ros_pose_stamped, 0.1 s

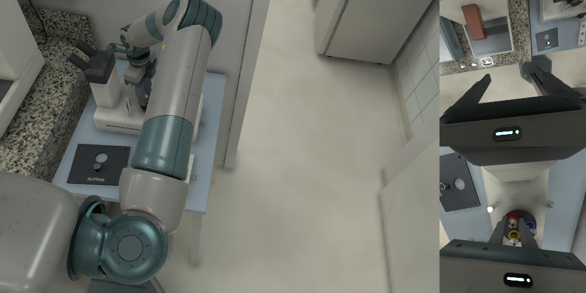R 668 -58 124, 0 0 -100, 98 -20 0, 34. L 378 363 511, 0 0 -100, 0 -100 0, 128. Base. Camera -90 -351 1032, 56 1 -83, 14 -99 8
right_pose: {position: {x: 0.6681, y: -0.0582, z: 0.1245}, orientation: {x: 0.773, y: 0.634, z: 0.001, w: 0.000}}
right_gripper: {position: 0.0338}
left_pose: {position: {x: 0.3777, y: 0.3627, z: 0.5106}, orientation: {x: 1.000, y: 0.001, z: -0.001, w: 0.001}}
left_gripper: {position: 0.1280}
base: {forward: 0.0000, left: 0.0000, turn_left: 0.000}

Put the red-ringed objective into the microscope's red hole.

right_pose: {position: {x: 0.6676, y: -0.0591, z: 0.1238}, orientation: {x: 0.561, y: 0.828, z: 0.000, w: 0.000}}
right_gripper: {position: 0.0388}
left_pose: {position: {x: 0.3769, y: 0.3622, z: 0.5108}, orientation: {x: 1.000, y: 0.001, z: 0.000, w: 0.000}}
